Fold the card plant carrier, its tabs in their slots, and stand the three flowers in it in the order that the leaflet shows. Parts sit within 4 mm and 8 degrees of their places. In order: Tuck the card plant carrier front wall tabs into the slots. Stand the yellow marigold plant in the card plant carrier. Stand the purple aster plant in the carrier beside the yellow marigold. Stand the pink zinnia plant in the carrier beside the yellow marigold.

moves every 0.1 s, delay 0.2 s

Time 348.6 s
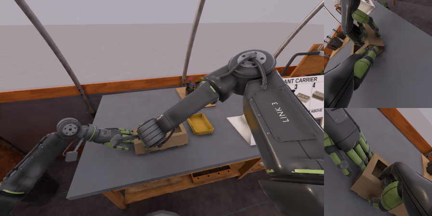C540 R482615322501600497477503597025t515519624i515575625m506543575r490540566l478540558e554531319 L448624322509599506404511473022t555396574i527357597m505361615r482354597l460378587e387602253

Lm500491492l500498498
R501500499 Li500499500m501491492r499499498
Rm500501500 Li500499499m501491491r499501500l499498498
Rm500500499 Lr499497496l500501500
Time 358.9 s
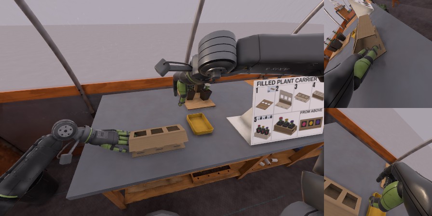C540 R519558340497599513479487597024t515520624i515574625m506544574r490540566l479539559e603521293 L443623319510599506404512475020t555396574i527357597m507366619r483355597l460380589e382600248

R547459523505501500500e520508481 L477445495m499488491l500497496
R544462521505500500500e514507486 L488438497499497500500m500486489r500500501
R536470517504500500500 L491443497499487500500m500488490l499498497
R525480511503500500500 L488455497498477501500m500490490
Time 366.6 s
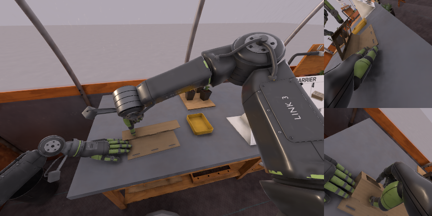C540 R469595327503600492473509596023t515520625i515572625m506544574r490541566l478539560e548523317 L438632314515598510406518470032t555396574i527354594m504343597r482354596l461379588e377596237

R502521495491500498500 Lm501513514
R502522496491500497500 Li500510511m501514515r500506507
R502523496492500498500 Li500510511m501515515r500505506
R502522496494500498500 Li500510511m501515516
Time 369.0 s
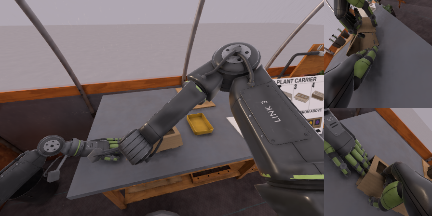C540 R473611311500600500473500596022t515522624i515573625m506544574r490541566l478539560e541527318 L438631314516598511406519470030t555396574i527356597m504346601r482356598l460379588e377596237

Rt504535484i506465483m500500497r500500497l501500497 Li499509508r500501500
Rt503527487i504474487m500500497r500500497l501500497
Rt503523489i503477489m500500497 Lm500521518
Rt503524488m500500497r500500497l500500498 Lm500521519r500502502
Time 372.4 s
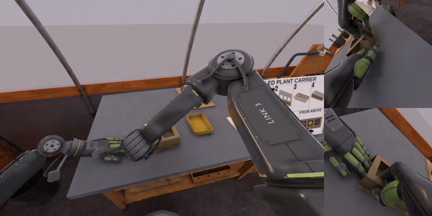C540 R472615314500600498473502596000t516541621i517552622m506545563r490543556l478542551e540531319 L438631314516598511406519470029t555396574i527357597m504346601r482354596l460378587e376596237

R501501500501500500500 Li500508509r500501501
Lr500502502
R501501500503500500500 Li500507508m501526522r500501501l500498497
R501501500505500501500 Li500507507r500501501
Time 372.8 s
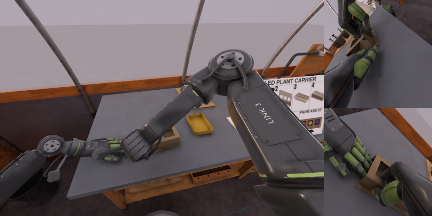C540 R472615314500600499473501596000t516541621i517552622m506545563r490543556l478542551e540531319 L438631314516598511406519470029t555396574i527357597m505346601r483354597l460378587e377596237

R501501500506500502500
R501500500506500502500
R501500501506500501500
R500501501507500501500 Li500506506
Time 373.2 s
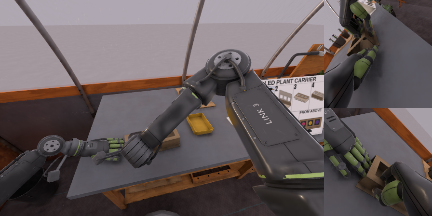C540 R472615314498600506473494596000t516541621i517552622m506545563r490543556l478542551e538531319 L438631314517598511406519470029t555396574i527357597m505346601r483355598l461379587e377596237

R500500500506500502500 Lm501526521
R501500500505499502500 Li499506506
R501500501
hold
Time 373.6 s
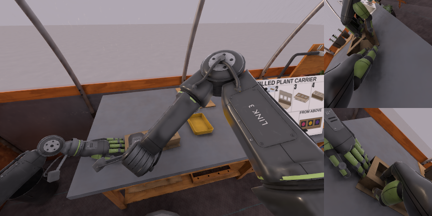C540 R472616314496599513473486595000t516541621i517552622m506545563r490543556l478542551e536531318 L438631314517598511406519470029t555396574i527357597m505346601r483355598l461379587e377596237

R500500502498500499500
R500500502495500498500
R500501502494500499500 Lm501526521
R501501502495500499500 Li500505506
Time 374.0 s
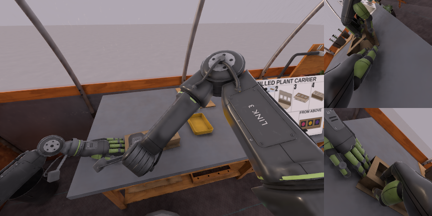C540 R472616314498599510473490596000t516541621i517552622m506545563r490543556l478542551e537531319 L438631314517598511406519470029t555396574i527357597m504346602r483355598l461379587e377596237

Lm501527521
Lm501526521
Li500504505
Li500506506
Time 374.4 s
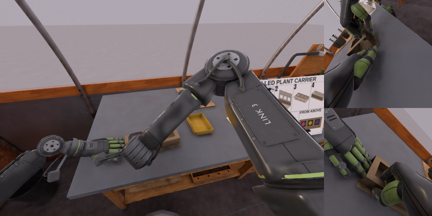C540 R472616314498600506473494596000t516541621i517552622m506545563r490543556l478542551e538531319 L438631314517598511406519470029t555396574i527357597m504346601r483355598l461379587e377596237

Lm501526521
R501498501 Li499508507
R501496501499500500500 Li500504504
R501495501497500499500 Li500505505
R501495501495500499500 Li500504505m501526520
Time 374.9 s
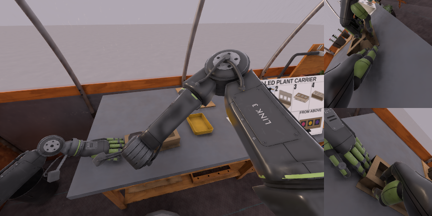C540 R472615314499600505473495596000t516541621i517552622m506545563r490543556l478542551e539530319 L438631314517598511406519470029t555396574i527357597m504346601r483355598l461378587e377596237

hold
R501498500
Li500504504
Li499505505m500527521
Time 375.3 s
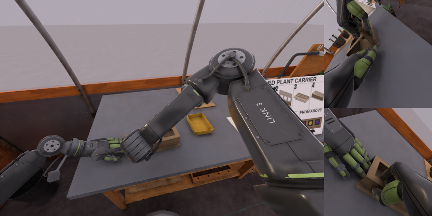C540 R472614314500600500473500596000t516541621i517552622m506545563r490543556l478542551e540530319 L438631314517598511406519470030t555396574i527356597m505346601r483355598l461378587e377596237

R501500500 Lm500527522
R501503500
R501506500
R501506501 Li500505505
R501504501
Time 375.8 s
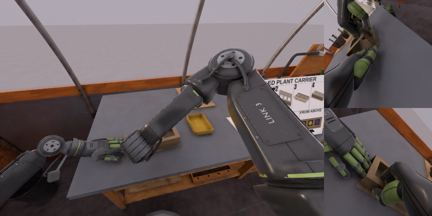C540 R472615314500600500473499596000t516541621i517552622m506545563r490543556l478542551e540531319 L438631314516598511406519470030t555396574i526356597m504346601r482355598l461378587e377596237

hold
R500502502 Lm501527522
R500502503
R500501503 Lm502527522
R500501503
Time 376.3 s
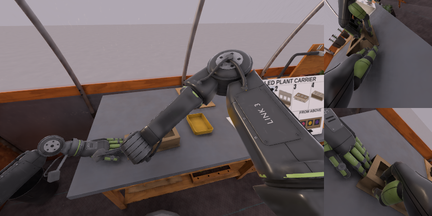C540 R472615315499600501473499596000t516541621i517552622m506545563r490543556l478542551e540531319 L438631314516598511406519470030t555396574i526357597m504346601r482355598l461378587e377596238

R500501504 Lm502526522
hold
hold
hold
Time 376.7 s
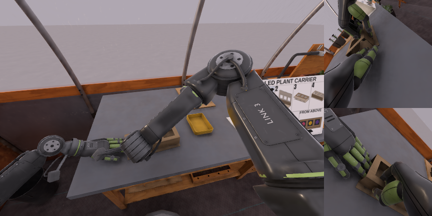C540 R472616315500600500473500596000t516541621i517552622m506545563r490543556l478542551e540531319 L438631314516598511406519470030t555396574i527357597m504346601r483355598l461378587e377596237

R501501501 Li500505506
R501501500 Lm501527522
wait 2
Rt502516493i503486493 Lm501528522
R501501501t500499500i500499500
